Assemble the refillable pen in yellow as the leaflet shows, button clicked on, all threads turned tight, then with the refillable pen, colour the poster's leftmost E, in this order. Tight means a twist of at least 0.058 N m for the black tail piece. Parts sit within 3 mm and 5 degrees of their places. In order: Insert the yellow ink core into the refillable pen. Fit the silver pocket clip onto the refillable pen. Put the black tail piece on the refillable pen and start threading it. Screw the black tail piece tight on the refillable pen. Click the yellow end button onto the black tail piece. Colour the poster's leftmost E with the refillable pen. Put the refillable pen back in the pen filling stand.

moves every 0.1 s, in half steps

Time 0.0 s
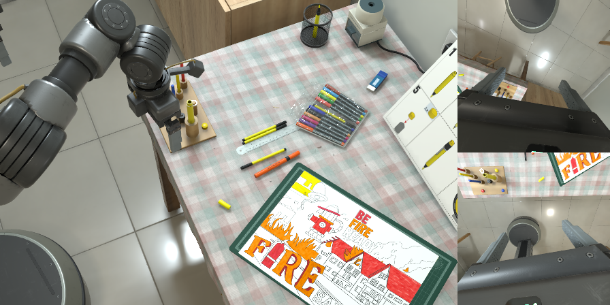C558 R468750418500600500558500419110e428684369 L375752473500600500442500581110e310668491

hold
B504500496
B514500485
B528499470
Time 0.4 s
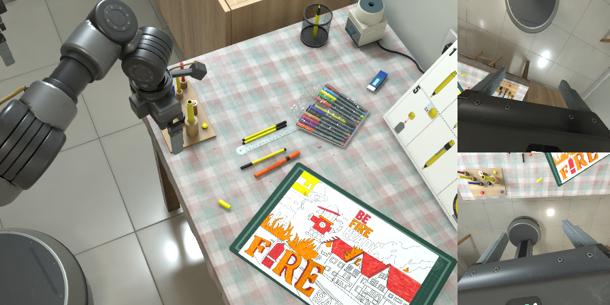C558 R470749416501600500556500417110e429684368 L380752473501600500444500583110e313668492

B540498456
R512508500 L513504502 B550498447
B557497440
R501500497 B561496435
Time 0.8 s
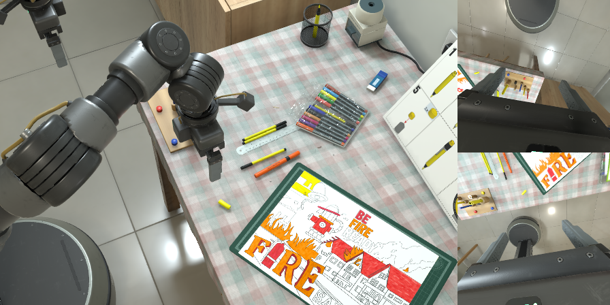C558 R491750401500600500541500409110e441684361 L412752473500600500459500591110e345668502

B562496434
B558497439
B551497446
B541498457
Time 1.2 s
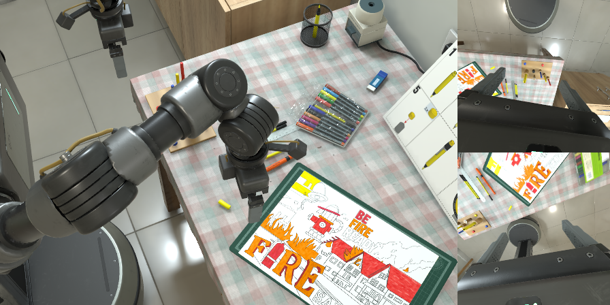C558 R511750382499600500524500403110e453684351 L445752466499600500475500597110e386668507

B530499470
B515499485
R493494504 L492498503
hold
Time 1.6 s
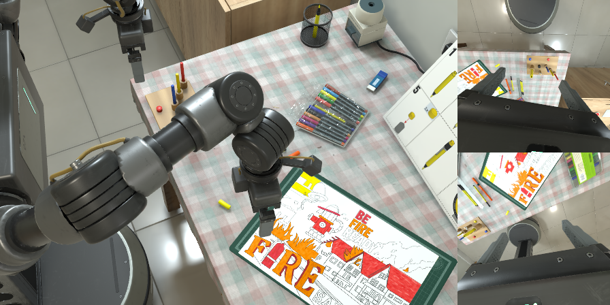C558 R514750377500600500521500402110e457684348 L452752464500600500479500598110e399668507

hold
hold
R504504500
hold
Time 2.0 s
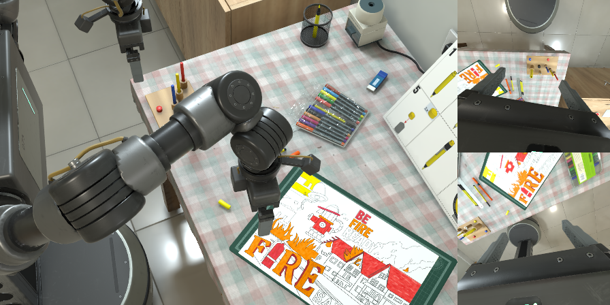C558 R514750377500600500521500402110e457684348 L452752464500600500479500598110e398668507

hold
R496502505502498499490 L498502504500494500483 B500500500
R489520528509482504500e501504486 L506522517500460500500e539524537
R481540554519466507476e508512471 L517542534500424500465e561542561
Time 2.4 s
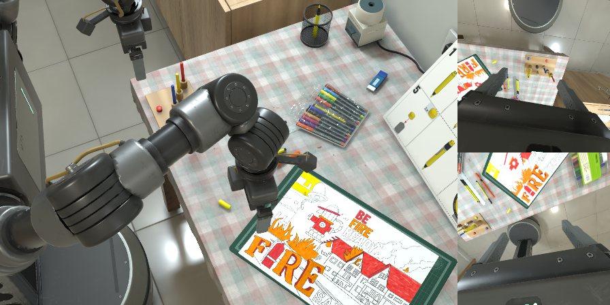C558 R512752381499600504528504404102e457684347 L452755466500600500463500593095e401669510

R476558579529452508500e522530456 L525556548500400500500e558544560
R469566594535444507478 L525560552500392500470e543536546
R463568596539440502500 L522560550500390500500e537534541
R462568594542440500486 L521560548500388500478e534536540
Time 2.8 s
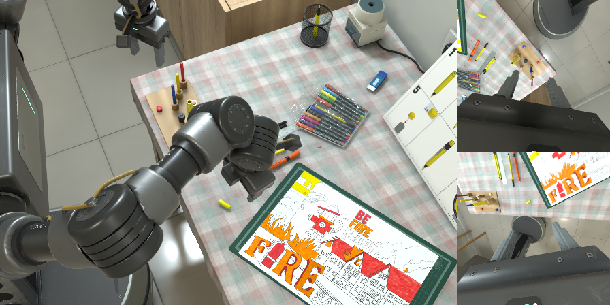C558 R506765399490597524561525425066e463692338 L457767476500600500410500543051e411677520

R463570596545442496500 L522560550502388499500
R466572596545442493486 L523562549502388499482
R466570596545444489500 L522562550500388500500
R465570595548446487489 L521562548499388498500e528542537
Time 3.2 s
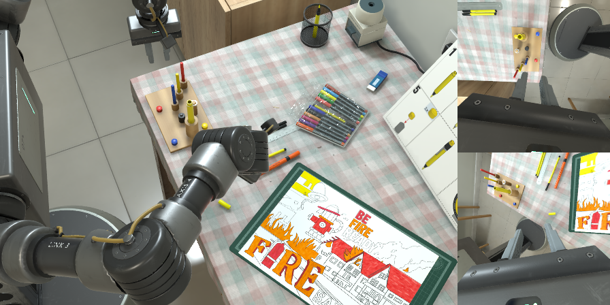C558 R499779417481587545585538463038e473707332 L461779486500600500405499468025e418686528

R466570596549448484500 L521562548499388498500e525542534
R465570595551450480500 L519564547500388500500e529548536
R466568594552454477500 L521564546500390500500e534564547
R465572592552456475500 L519568547502396499500e533568546
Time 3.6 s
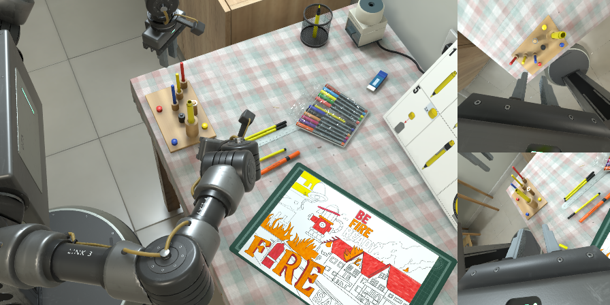C558 R492793436472571564595531507034e482724334 L465792495500600500454500411025e424696536

R467572591553458472500 L520572544502432499500e528562534
R467570591552462470500 L517574539500470500500e526562531
R468572588546470472500 L509564523e524560527
R470574584536478478500 L504548510e519544519
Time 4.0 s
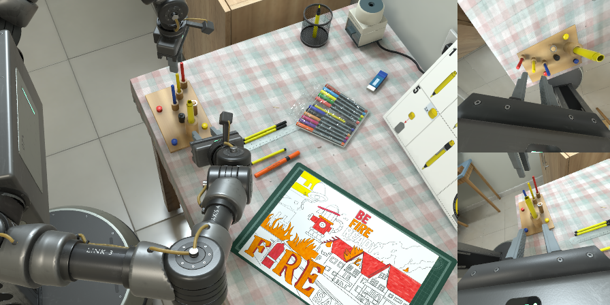C558 R486807454467554577593506536034e488743341 L468806502499600500475500403025e429709543

R469576580522488486500 L501526502e511524507
R471572572 L500510500
R479560553 L499502498
R486544534e504530540
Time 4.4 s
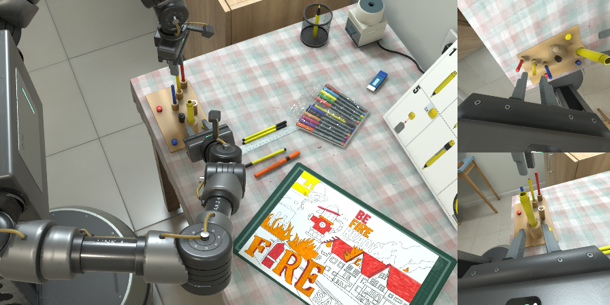C558 R481820467466550579592500540034e491756353 L468808502500600500474500403025e431712544

R493526516
R497512507
hold
hold
hold
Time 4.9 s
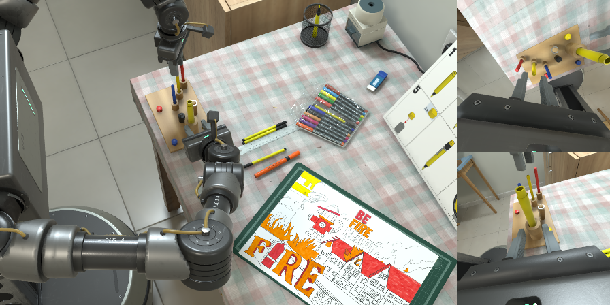C558 R480823468466550580592500539034e491758356 L468808502500600500474500403025e431712544

R494496513 L500516500
R489492523 L497530499
R486492530 L497536499
R489494523 L497528499
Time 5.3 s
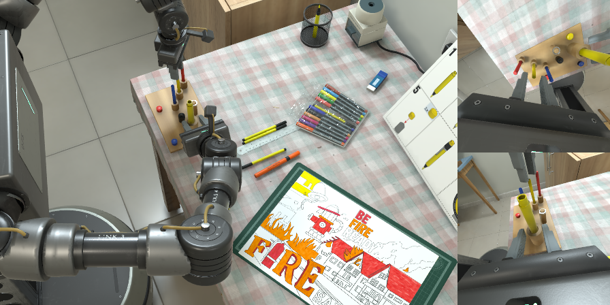C558 R478821472466550580592500539034e491758359 L468813502500600500474500403025e433715544

R492496514 L499516498
hold
hold
R501500497500500500466 L500500500500498500474
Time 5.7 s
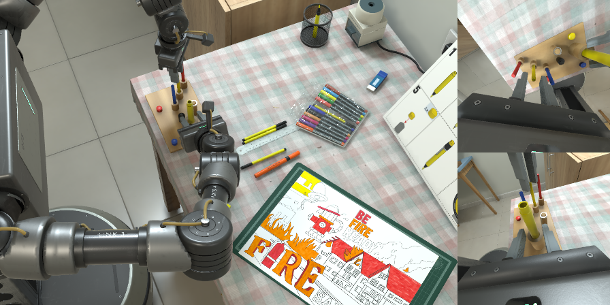C558 R477821473466550580592500539034e491758361 L468815502500600500474500403025e434716544

hold
R500500500
hold
hold
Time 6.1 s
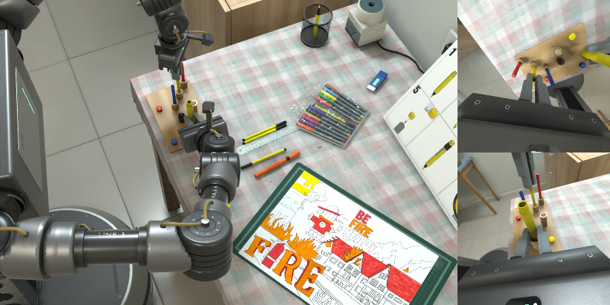C558 R477821473466550580592500539015e491758361 L468815502500600500475500403007e434716544

hold
hold
hold
L500474500
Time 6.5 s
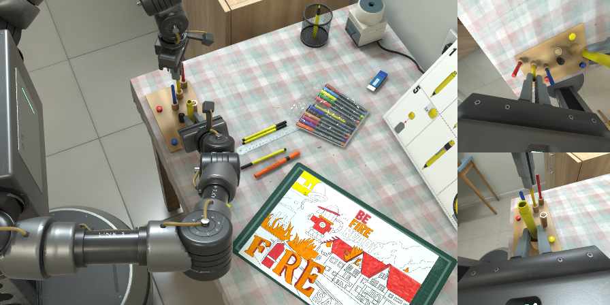C558 R477821473466550580592500539015e491758361 L468815502500600500475500403007e434716544

L500450500
L500434493
L503432482
L512424462e491448463
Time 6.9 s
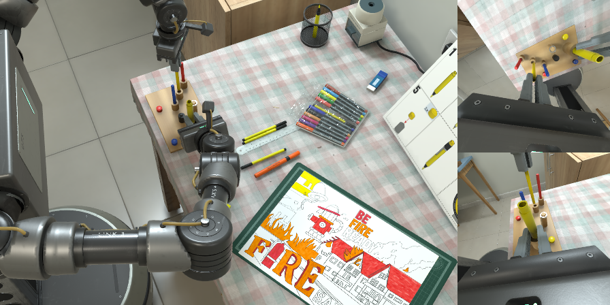C558 R477821473466550580592500539015e491758361 L468804500500600500475500403007e430710543

L519418446e498442447
L520412434
L520414429
L521416428
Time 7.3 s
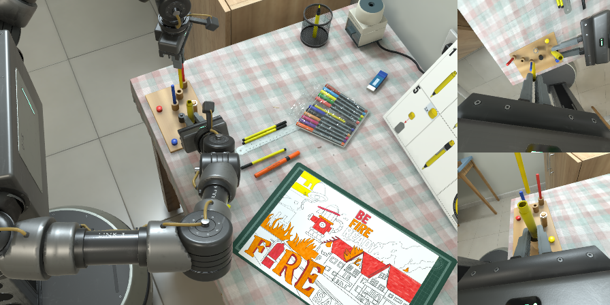C558 R477821473466550580592500539015e491758361 L472787488500600500475500403007e430699532

L523422427
L522430430
L518448437
L511474458
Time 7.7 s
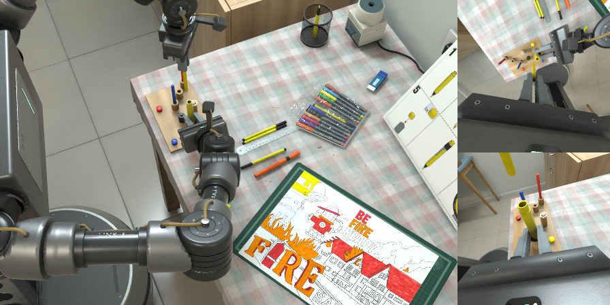C558 R477821473466550580592500539015e491758361 L476773474500600500475500403007e431692519

L507498477
L505510492
hold
hold
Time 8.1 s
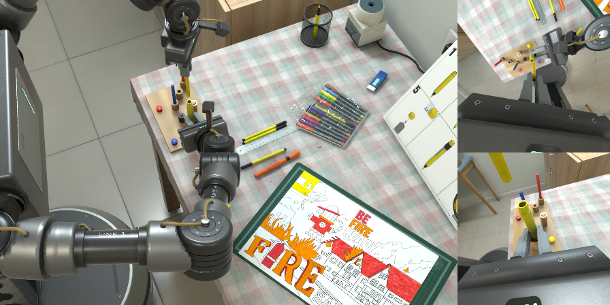C558 R477821473466550580592500539015e491758361 L477773471500600500475500403007e433692516

hold
L497516502
L497532502
L498538504
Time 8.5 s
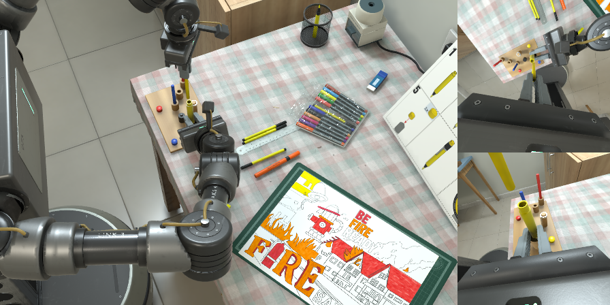C558 R477821473466550580592500539015e491758361 L477776472500600500475500403007e434693517

L499530503e508510505
L498520501
L497514499
L499510498
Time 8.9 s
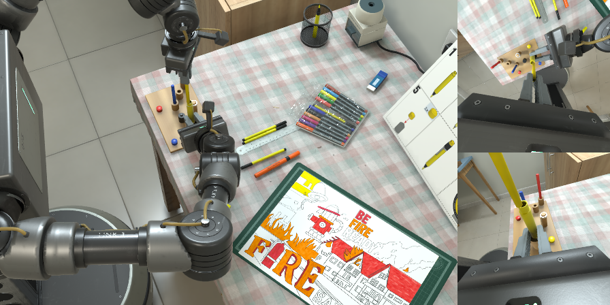C558 R477821473466550580592500539015e491758361 L477781472500600500475500403007e435695518

L500510500
L500512500
L500514500
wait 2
L502508503
L502502503
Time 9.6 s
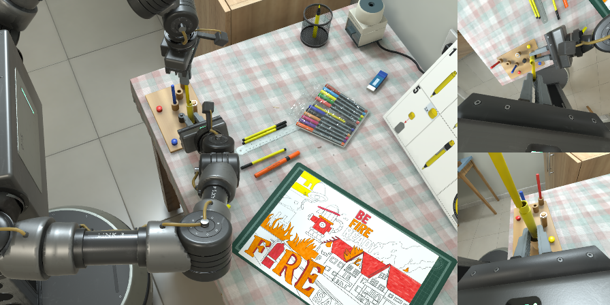C558 R477821473466550580592499539015e491758360 L477781472500600500475500403007e436695518

hold
L499502503
L497502502
L497502499
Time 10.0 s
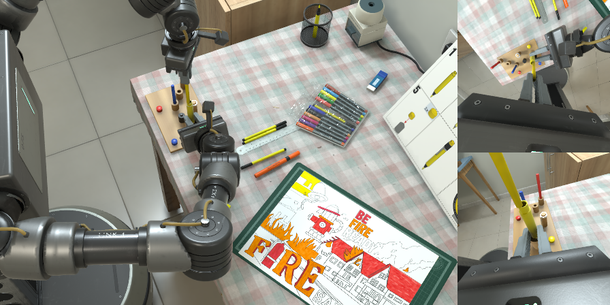C558 R477821473466550579592500539015e491758361 L477781472500600499475499403007e435695518

hold
L498502497
L501502497
L501502497500502500500
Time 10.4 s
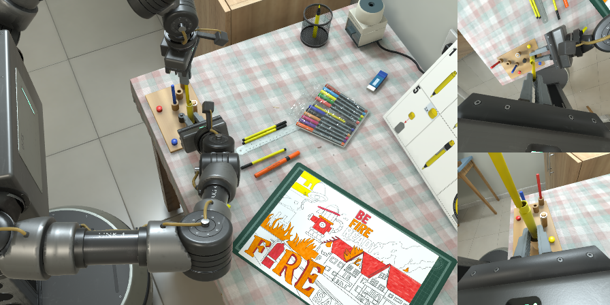C558 R477821473466550580592500539015e491758360 L477781472500600500475500403007e435695518

L502502499
L503502501
hold
L502502503
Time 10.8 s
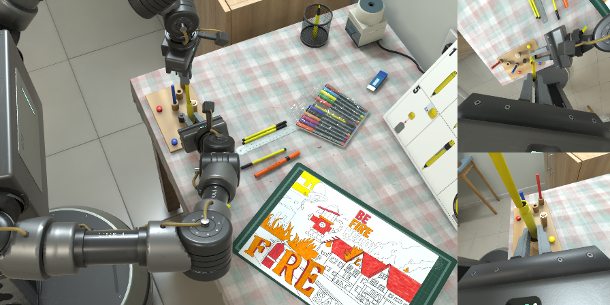C558 R477821473466550580592500539015e491758361 L477781472500600500474500403007e436695517

L499502503
L498502501
hold
L499502498
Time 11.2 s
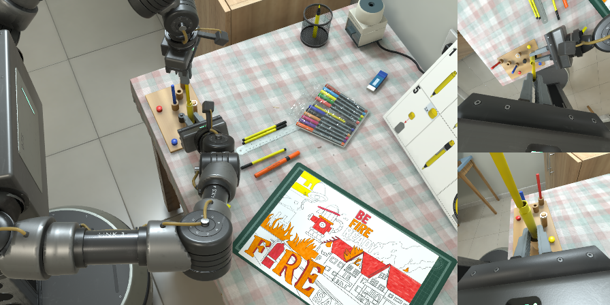C558 R477821473466550579592500539015e491758361 L477781472500600500475500403007e435695518

hold
hold
hold
L499502503
hold
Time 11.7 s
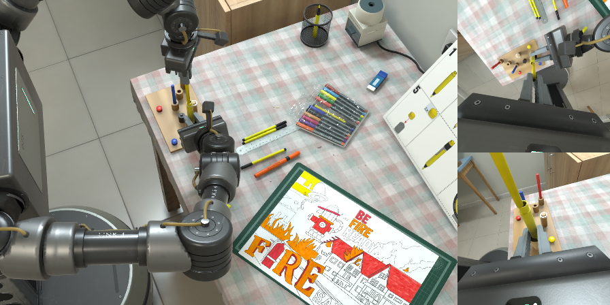C558 R477821473466550580592500539015e491758361 L477781472500600500474500403007e435695518

hold
L497502502
L496502500
L496502498
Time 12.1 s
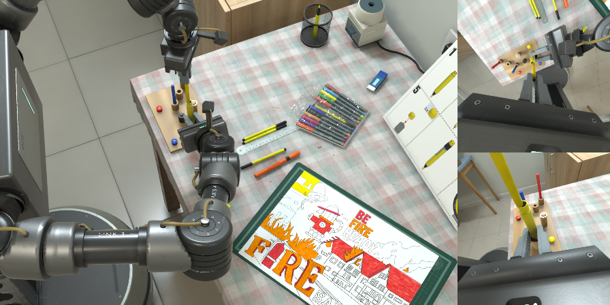C558 R477821473466550579592500539015e491758361 L477781472501600500474500403007e435695518

L500502496
L501502494
L502502496
L503502498
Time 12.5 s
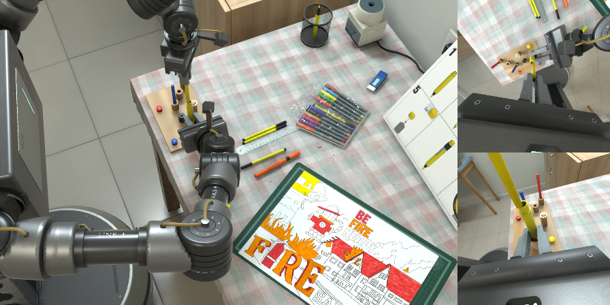C558 R477821473466550580592500539015e491758360 L477781472500600500474500403007e436695517

L504502502
hold
L502502503
L500502504
